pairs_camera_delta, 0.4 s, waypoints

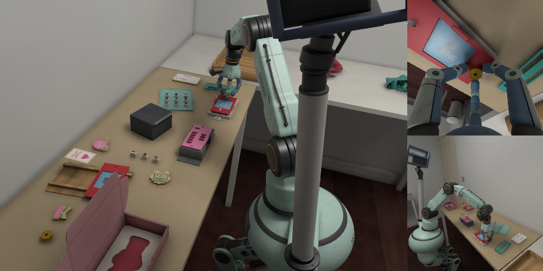R 109 -187 1489, -8 81 58, 10 -57 81, 33, tips 0 -24 146, 21 13 146, -21 12 147. Base. Camera 1595, 7 -81 -58

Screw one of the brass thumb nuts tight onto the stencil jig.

position x=-1 y=-1 z=+1 rotation rx=+4.3 ry=-44.8 rz=-32.2 thumb thumb_x=+0 thumb_y=+0 thumb_z=+0 index index_x=+0 index_y=+0 index_z=+0 middle middle_x=+0 middle_y=+1 middle_z=+0 | base forward=+0 left=+0 turn_left=+0.0
